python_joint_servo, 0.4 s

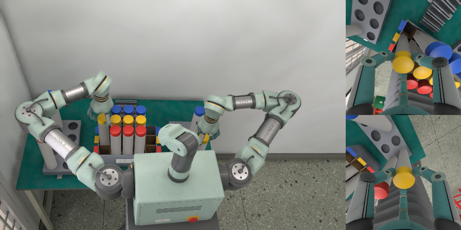R joints 105 49 -99 141 -114 101 36, 325 -193 1037, 0 0 -100, -91 -41 0, 42, tips 0 -27 146, 25 15 146, -26 15 146. L joints 98 51 -92 116 -120 112 -5, 441 248 1044, 0 0 -100, 84 -55 0, 41, tips 0 28 146, 25 -14 146, -24 -14 146. Torso joints 412. Base. Camera -426 190 2264, 57 -17 -80, -12 -99 12
right.servo_j([1.826, 0.853, -1.720, 2.462, -1.982, 1.765, 0.621])
right.gripper.move(0.042)
right.move_thumb(0.000, -0.027, 0.146)
right.move_index(0.025, 0.015, 0.146)
right.move_middle(-0.026, 0.015, 0.146)
left.servo_j([1.714, 0.898, -1.609, 2.019, -2.099, 1.955, -0.094])
left.gripper.move(0.041)
left.move_thumb(0.000, 0.028, 0.146)
left.move_index(0.025, -0.014, 0.146)
left.move_middle(-0.024, -0.014, 0.146)
torso.move(0.412)
base.move(0.000, 0.000, 0.000)

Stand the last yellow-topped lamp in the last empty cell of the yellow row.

right.servo_j([1.933, 0.854, -1.648, 2.426, -1.851, 1.838, 0.552])
right.gripper.move(0.026)
right.move_thumb(0.000, -0.007, 0.137)
right.move_index(-0.001, -0.001, 0.132)
right.move_middle(0.000, 0.001, 0.132)
left.servo_j([1.696, 0.901, -1.611, 2.025, -2.108, 1.939, -0.084])
left.gripper.move(0.026)
left.move_thumb(0.000, 0.008, 0.137)
left.move_index(0.000, 0.001, 0.132)
left.move_middle(0.002, 0.001, 0.132)
